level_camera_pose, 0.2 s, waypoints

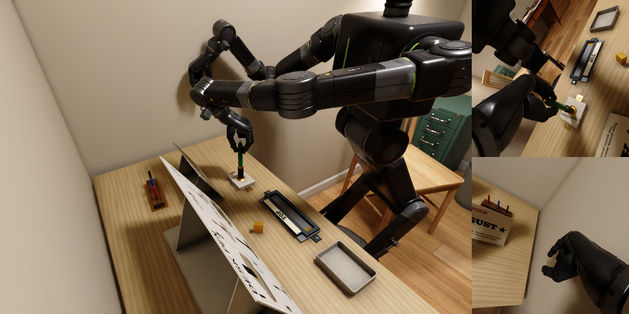R -145 365 1006, 0 100 0, -97 0 -23, 12, tips 15 28 125, 15 65 125, 6 44 75, -10 40 66, -21 39 59. L 1 487 753, 1 100 1, -100 1 8, 9, tips 15 -33 125, 24 -59 125, 6 -57 126, -10 -41 66, -21 -39 59. Base. Camera 633, -2 57 82, 100 3 0
R464591501500600500403500477012t500500500i500500500m500500500r500500500l500500500 L500622438501600501400501508009t500500500i500500500m500500500r500500500l500500500 B500500500

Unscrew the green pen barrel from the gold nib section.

R464591501500600500403500477011t499500499r500500501 L500622438500600500400500508007t500500499i500503500m500501499
